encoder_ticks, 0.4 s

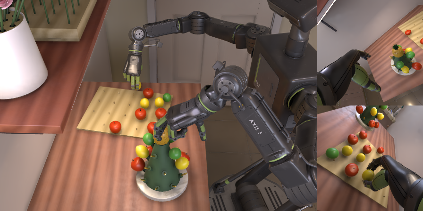R joints 76 59 -75 74 114 -70 -66, 535 -328 81, 6 -2 -100, 29 96 0, 32, tips 16 21 124, 24 69 125, 7 68 125, -10 41 62, -21 40 56. L joints 102 57 -57 100 87 -99 26, 471 279 363, 0 0 -100, -96 26 0, 96, tips 15 11 123, 24 -105 124, 6 -105 125, -10 -40 66, -21 -39 60. Torso joints 406. Base. Camera 623 878 1015, -11 -74 -66, -99 17 -2
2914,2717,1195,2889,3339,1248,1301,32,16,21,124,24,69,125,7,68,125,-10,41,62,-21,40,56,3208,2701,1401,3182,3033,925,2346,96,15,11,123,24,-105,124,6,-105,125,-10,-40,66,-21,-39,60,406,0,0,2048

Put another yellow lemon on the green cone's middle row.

2916,2712,1205,3091,3264,1326,1333,17,17,39,120,23,59,123,6,58,122,-10,41,58,-21,41,53,3208,2701,1401,3181,3033,924,2346,96,15,12,123,24,-106,124,6,-105,125,-10,-40,66,-21,-39,60,406,0,0,2048
